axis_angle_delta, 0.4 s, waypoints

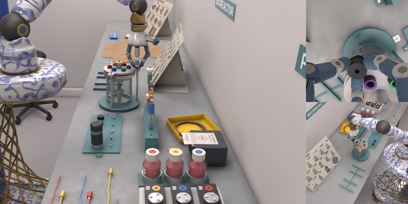R 521 149 190, 0 0 -100, -82 -57 0, 21, tips 0 -18 146, 16 9 146, -16 9 146. Base. Camera 705 -1297 668, -7 91 -41, 100 9 3

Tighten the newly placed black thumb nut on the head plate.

position: 0.0 0.0 0.0; rotation: 0.00 0.00 -1.00 26.4; gripper: 0.6; thumb: 0.0 1.2 -0.6; index: -1.6 -0.9 -0.9; middle: 1.4 -0.9 -0.8
base: 0.0 0.0 0.0
